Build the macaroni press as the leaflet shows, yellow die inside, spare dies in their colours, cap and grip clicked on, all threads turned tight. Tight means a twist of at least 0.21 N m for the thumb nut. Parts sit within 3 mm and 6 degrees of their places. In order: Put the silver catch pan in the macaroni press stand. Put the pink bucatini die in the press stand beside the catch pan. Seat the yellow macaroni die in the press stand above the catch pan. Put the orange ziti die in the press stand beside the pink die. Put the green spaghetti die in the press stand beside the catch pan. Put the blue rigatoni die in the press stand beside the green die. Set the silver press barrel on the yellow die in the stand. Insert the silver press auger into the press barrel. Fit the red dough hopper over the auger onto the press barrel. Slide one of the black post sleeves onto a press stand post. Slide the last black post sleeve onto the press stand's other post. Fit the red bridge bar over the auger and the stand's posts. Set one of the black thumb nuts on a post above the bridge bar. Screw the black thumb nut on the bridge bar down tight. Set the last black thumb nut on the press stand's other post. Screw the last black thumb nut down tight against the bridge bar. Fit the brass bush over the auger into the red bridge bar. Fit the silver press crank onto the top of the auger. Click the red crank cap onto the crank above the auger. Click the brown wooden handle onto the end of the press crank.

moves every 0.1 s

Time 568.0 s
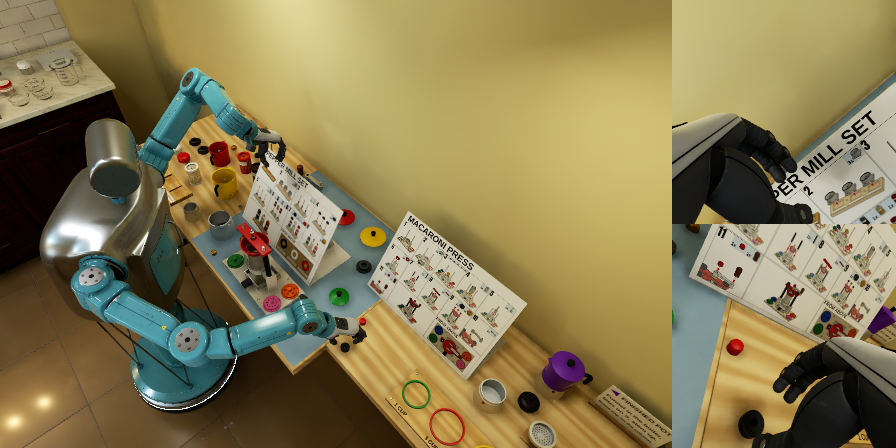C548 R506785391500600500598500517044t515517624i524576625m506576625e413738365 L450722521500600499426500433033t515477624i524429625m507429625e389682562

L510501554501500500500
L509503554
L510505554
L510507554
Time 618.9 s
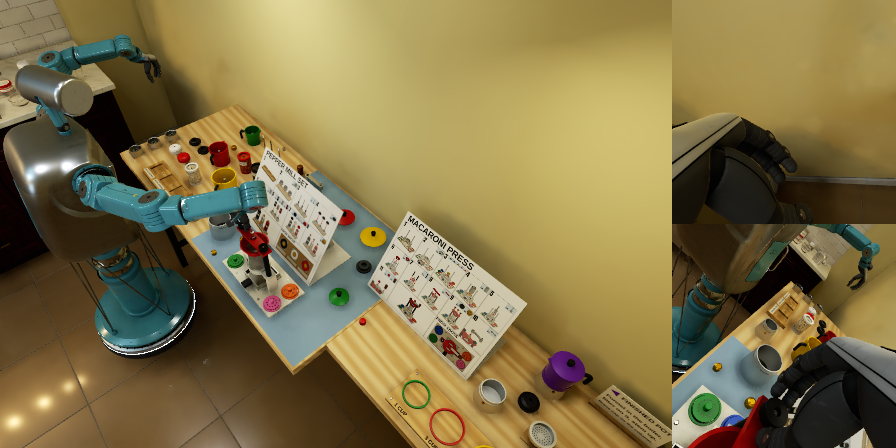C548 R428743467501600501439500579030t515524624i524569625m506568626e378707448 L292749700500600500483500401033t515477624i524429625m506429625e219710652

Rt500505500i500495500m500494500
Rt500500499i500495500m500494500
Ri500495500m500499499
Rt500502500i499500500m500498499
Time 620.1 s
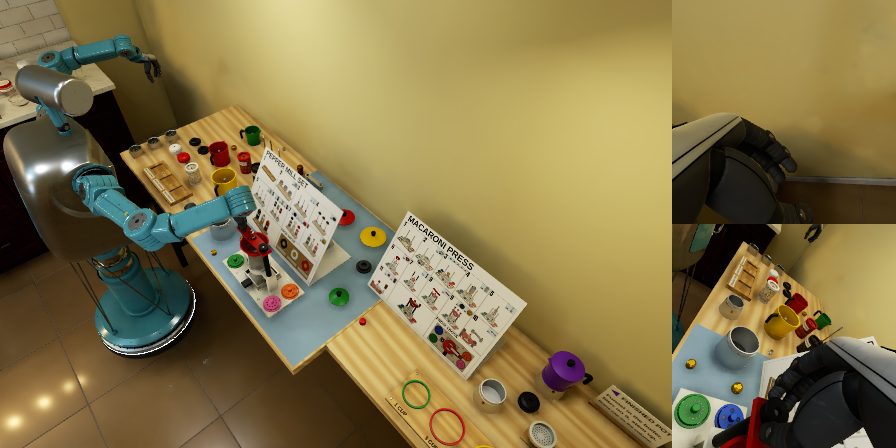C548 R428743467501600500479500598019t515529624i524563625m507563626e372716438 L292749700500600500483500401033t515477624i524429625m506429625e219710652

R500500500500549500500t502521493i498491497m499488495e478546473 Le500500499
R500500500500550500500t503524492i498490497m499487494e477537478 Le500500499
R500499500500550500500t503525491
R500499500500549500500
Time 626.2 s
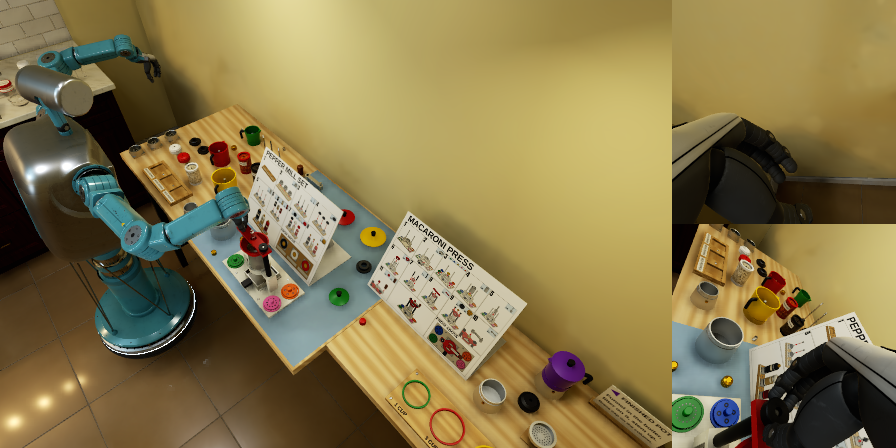C548 R428743467501600499501501600018t511530624i524563625m506563625e369725433 L292749699500600500483500401033t515477624i524429625m506429625e219710652

Rt508525491i498490496m499488495
Rt509525491i498490497
Rt510524491
hold
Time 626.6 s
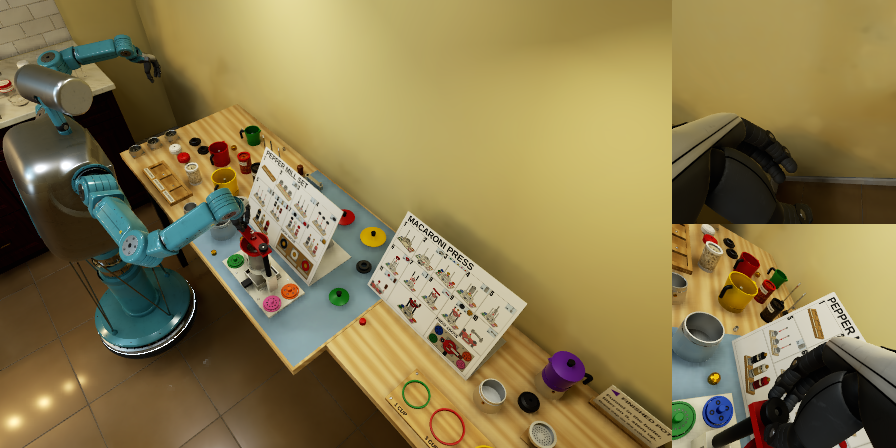C548 R428743467501600500514500599018t511531624i524563625m506563625e367728431 L292749700500600500483500401033t515477624i524429625m506429625e219710652

R500499501500507500500
R500499501500519500500
R501499501500529500500e487515490
R501499501500532501500t511524491e484509488
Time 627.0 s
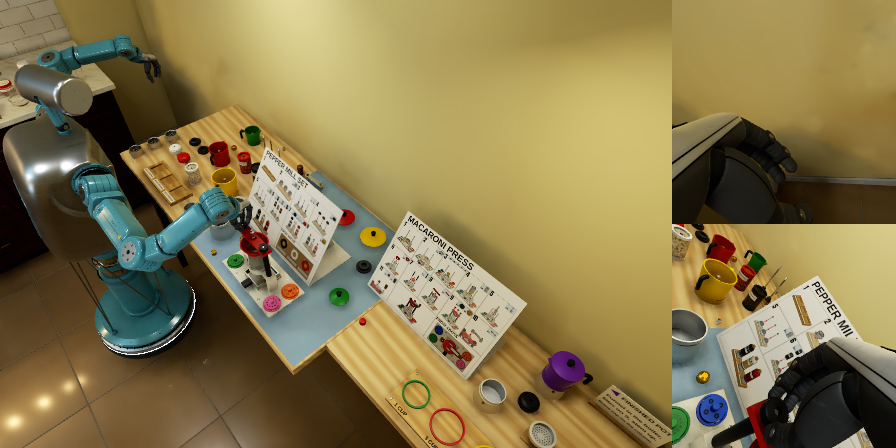C548 R428743467501600500536499593018t511530623i524563625m506563625e364733429 L292749699500600500483500401033t515477624i524429625m506429625e219710652

R500499501500526501500
R500499501500513500500t513524491i497489496
hold
Rt515524491i497488496
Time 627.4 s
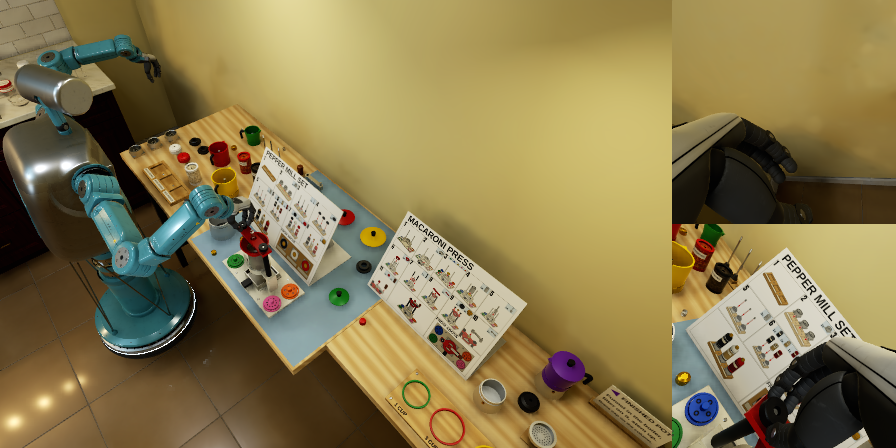C548 R428743467501600500556499583016t509531623i525563625m505562624e361735427 L292749699500600500483500401033t515477624i524429625m506429625e219710652

hold
Rt512519494i497491497m500492497
Rt504506499i499497499m500497499
Rt500499500i500501500m500501500
Rt500499500i500501500m500501500
Rt501499500i500502500m500502500
Rt501499500i500503500m500503500
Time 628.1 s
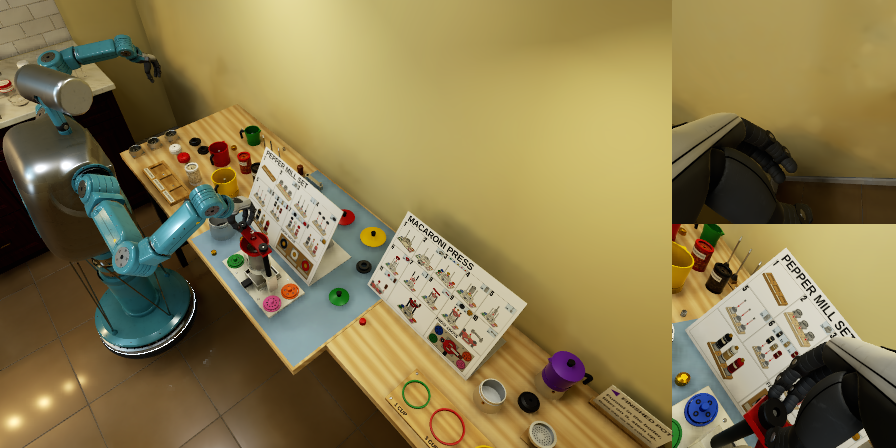C548 R428743467501600500556500583022t508528624i525565625m505564625e361734427 L292749700500600500483500401033t515477624i524429625m506429625e219710652

Rt502495500i500506500m500506500
Rt505488500i499511500m500512500
Rt506488500i499509500m501510500
Rt505493500
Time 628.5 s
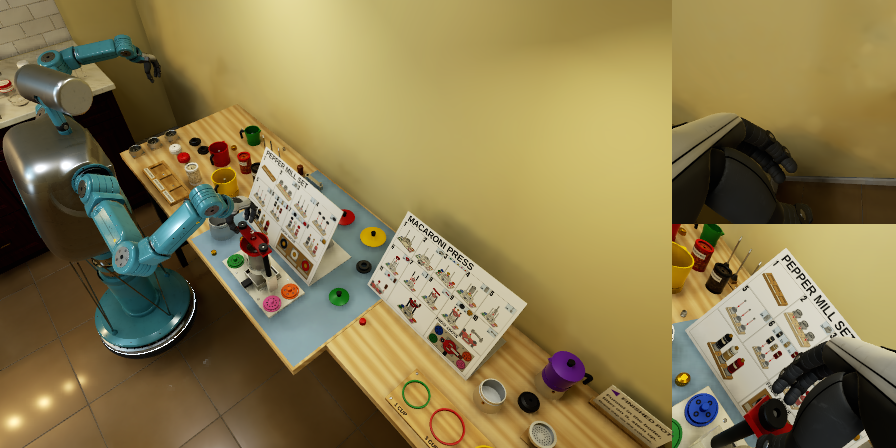C548 R428743467501600500556500583043t513517624i524575625m506575625e361734427 L292749700500600500483500401033t515477624i524429625m506429625e219710652

Rt502499500
hold
R500499500
R500492500
R500485501500501500500e503488500
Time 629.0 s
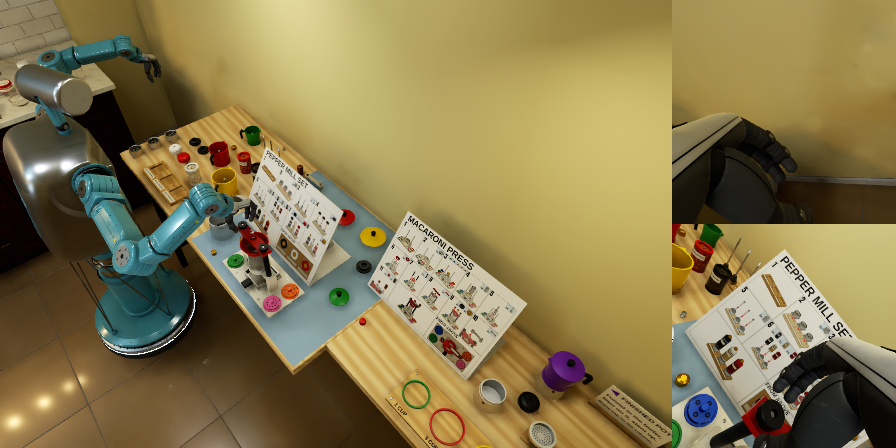C548 R428741467501600500556500583044t515517624i524576625m506576625e361734427 L292749700500600500483500401033t515477624i524429625m506429625e219710652

R500483503
R501485508500502500500
R504484519500504500500
R506483531500506500500
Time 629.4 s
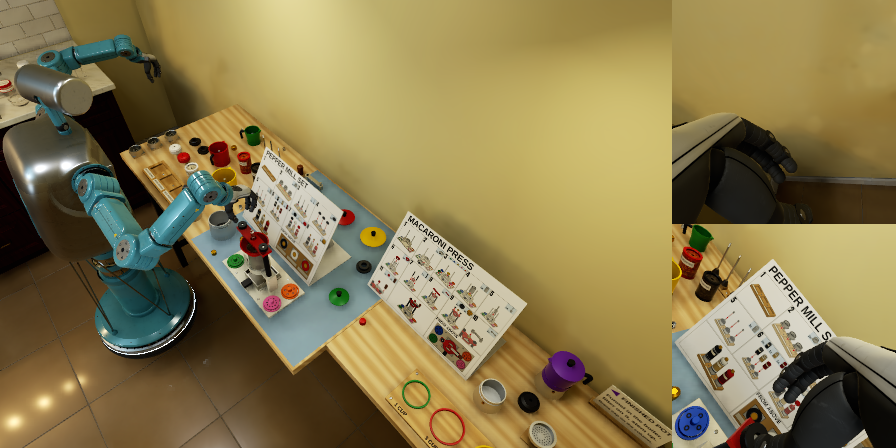C548 R429734472501600500560500580044t515517624i524576625m506576625e363729429 L292749699500600500483500401033t515477624i524429625m506429625e219710652

R508481541500508500500
R509481547500510500500
R510482551500511500500
R510483553500511500500
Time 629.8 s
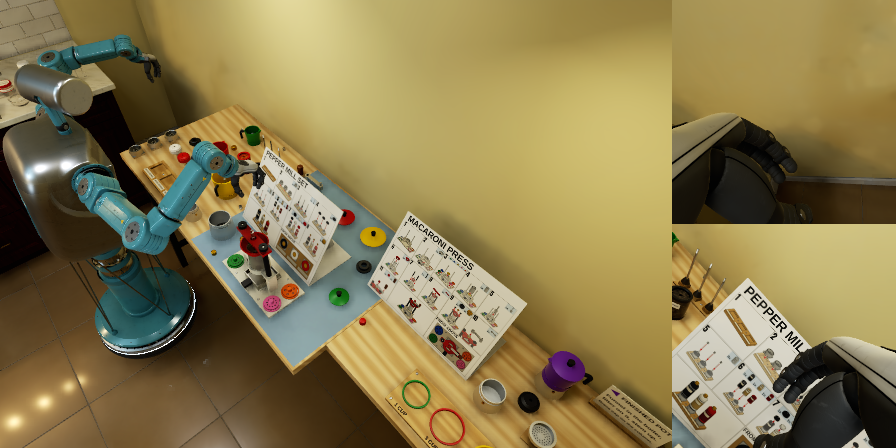C548 R433726492500600499571501570044t515517624i524576625m506576625e371719436 L292749700500600500483500401033t515477624i524429625m506429625e219710652

R510485553500511500500
R510487553501511499500
R511489553501511499500e515473532
R511490553500511499500
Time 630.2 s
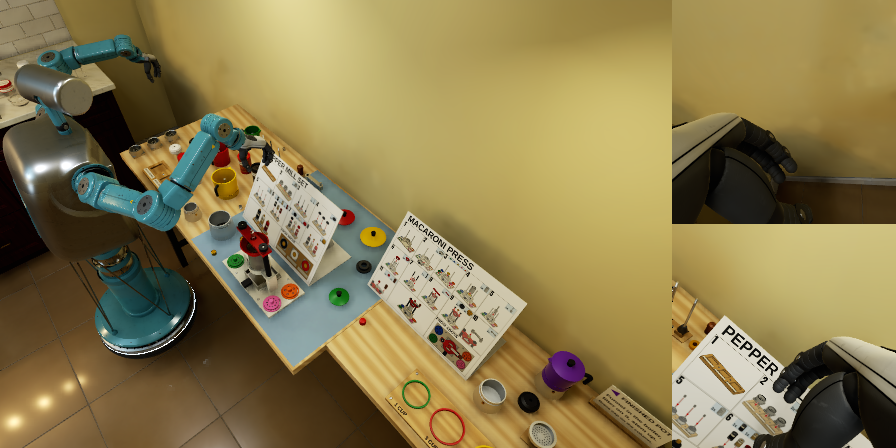C548 R438721515500600499581500558044t515517624i524576625m506576625e378708448 L292749700500600500483500401033t515477624i524429625m506429625e219710652

R510491553500511499500
R510495554500512500500
R511497554501512500500
R511500554501511499500e507482550
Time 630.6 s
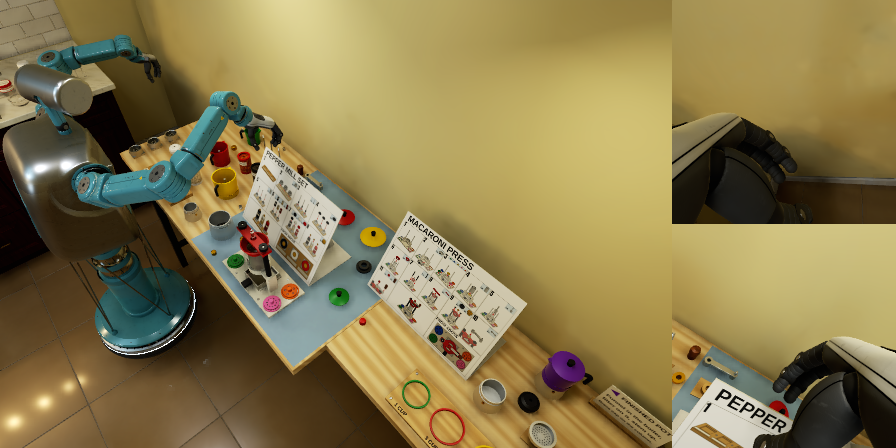C548 R442719537500600499590501544044t515517624i524576625m506576625e384699467 L292749700500600500483500401033t515477624i524429625m506429625e219710652

R510504554500511499500
R510507553500511499500
R510514552500511499500
R510521550500510499500
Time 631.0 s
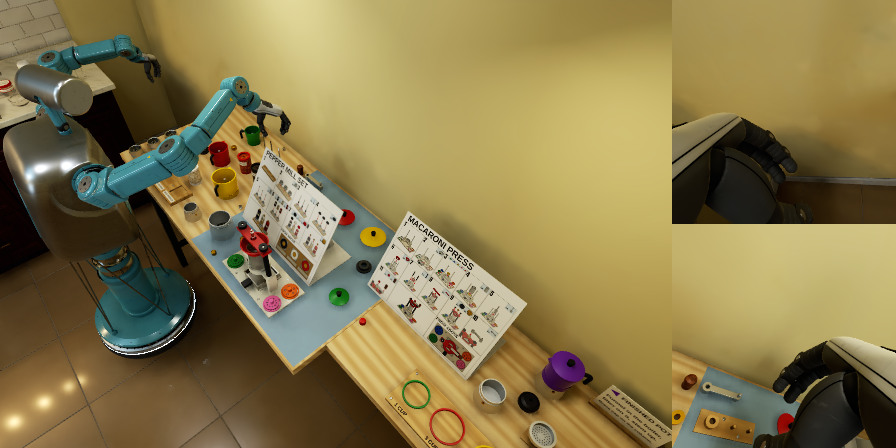C548 R447723559500600499596500529044t515517624i524576625m506576625e385695490 L292749700500600500483500401033t515477624i524429625m506429625e219710652

R509529544500509499500
R507536538501508500500
R506544528501506499500e500516527
R504550520500504499500
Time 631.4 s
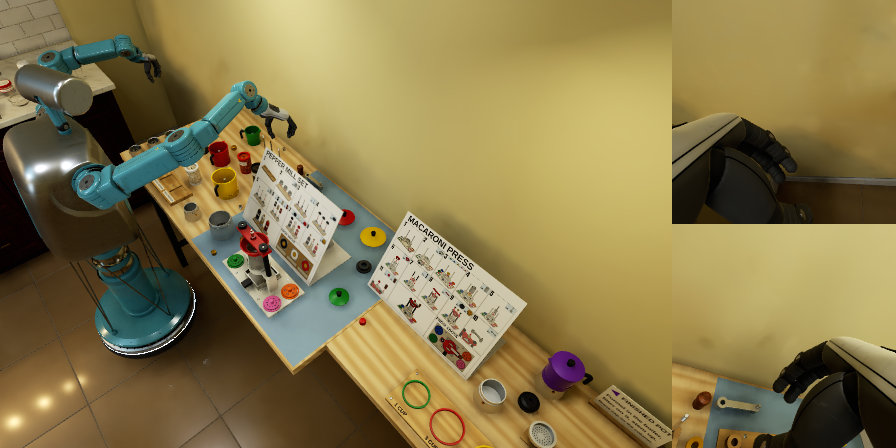C548 R450739574501600499598500519044t515517624i524576625m506576625e385701508 L292749700500600500483500401033t515477624i524429625m506429625e219710652

R502553510
R501555504500501500500
R501555500
R500555500
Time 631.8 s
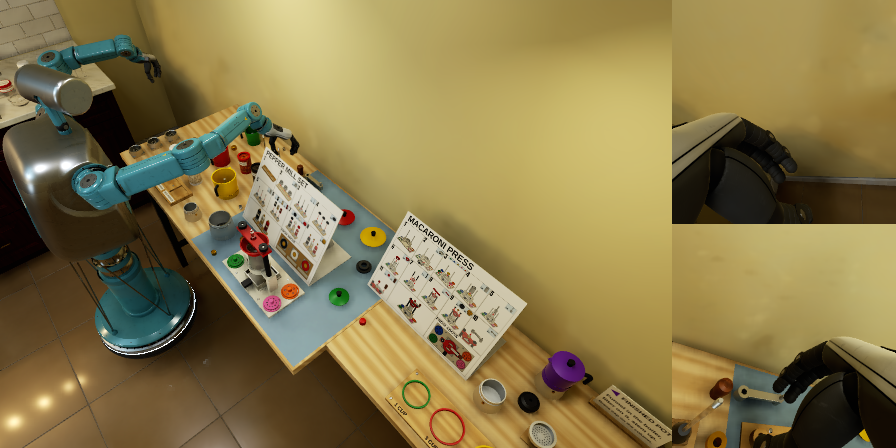C548 R450762576500600499599500517044t515517624i524576625m506576625e387711509 L292749700500600500483500401033t515477624i524429625m506429625e219710652

R500553500e504521498
R500549500e503520502
R500538500e501516501
R500527500e500512501
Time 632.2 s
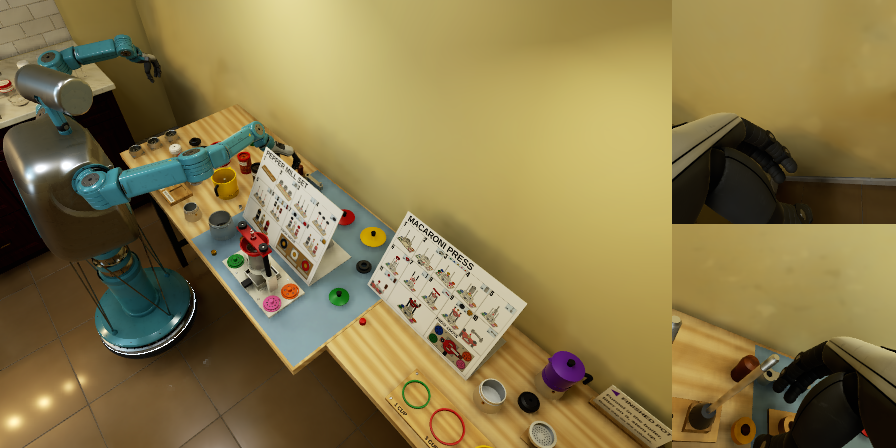C548 R450781576501600499598500517044t515517624i524576625m506576625e389719509 L292749700500600500483500401033t515477624i524429625m506429625e219710652

R500514500
R500505500
hold
hold
R499505500501500500500
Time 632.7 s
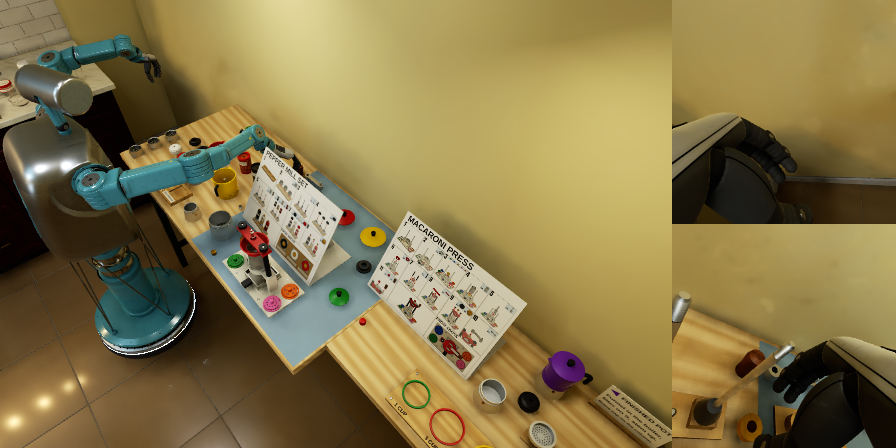C548 R450783576501600499598500517044t515517624i524576625m506576625e389721509 L292749700500600500483500401033t515477624i524429625m506429625e219710652

R499512499
R499519499
R499522499t501503501i500498501m500498501
R499520500501500501500t501505501i500496501m500496501
